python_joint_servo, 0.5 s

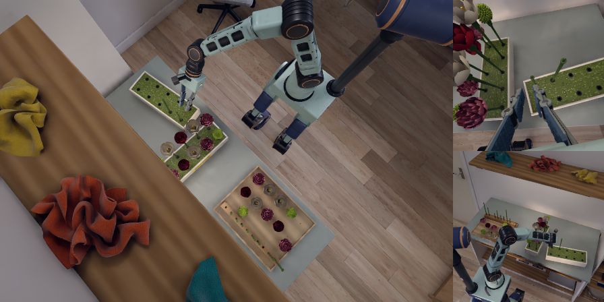R joints 44 18 -6 108 40 42 -80, 468 -328 209, 50 3 -86, 7 -100 0, 22. Torso joints 302. Base. Camera 647 80 1260, -13 -12 -98, -66 75 0
arm.servo_j([0.763, 0.319, -0.101, 1.878, 0.698, 0.729, -1.402])
arm.gripper.move(0.022)
torso.move(0.302)
base.move(0.000, 0.000, 0.000)

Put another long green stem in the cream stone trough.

arm.servo_j([0.791, 0.169, -0.068, 1.875, 0.610, 1.031, -1.591])
